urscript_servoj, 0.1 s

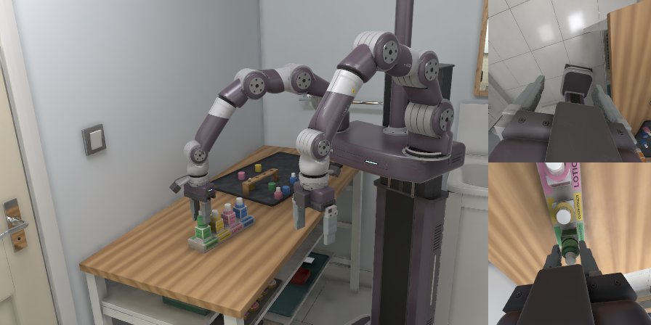R joints 11 58 19 64 0 38 153, 550 -282 102, 0 0 -100, -28 96 -1, 37. L joints -2 28 29 85 0 38 2, 483 173 212, 0 0 -100, 0 -100 0, 94. Torso joints 807. Base. Camera 1182 909 742, -53 -78 -32, -82 58 -5
servoj([0.1865, 1.0156, 0.3285, 1.1184, -0.0056, 0.6711, 2.6763]) # right
rq_move(155) # right
servoj([-0.0387, 0.4884, 0.5065, 1.4828, -0.0019, 0.6642, 0.0400]) # left
rq_move(0) # left
set_torso([0.807])
set_base([0.000, 0.000, 0.0000])

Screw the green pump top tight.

servoj([0.1881, 1.0139, 0.3312, 1.1182, -0.0011, 0.6703, 2.1827]) # right
